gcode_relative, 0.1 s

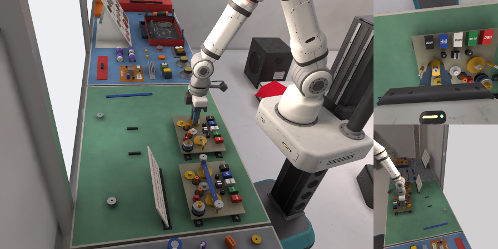R 432 -115 48, -1 0 -100, 18 98 0, 20. Base. Camera 852 659 730, -35 -69 -63, -92 37 10

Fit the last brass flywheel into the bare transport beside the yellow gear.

G91 G1 X0.2 Y0.0 Z4.5
